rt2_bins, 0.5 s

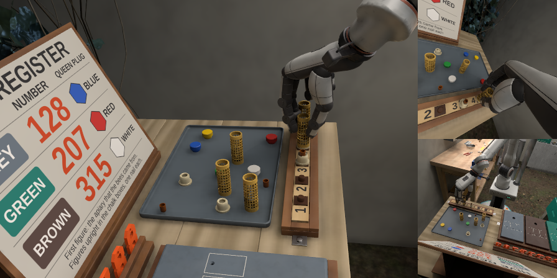R 534 -226 78, 5 -2 -100, 78 -62 5, 14, tips 21 49 177, 34 84 178, 9 85 177, -14 61 79, -31 59 72. Camera 479 542 498, 28 -82 -50, -96 -27 -9

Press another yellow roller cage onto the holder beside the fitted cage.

0 129 128 135 128 128 128 255 128 128 128 128 129 129 128 127 127 128 128 128 128 128 128
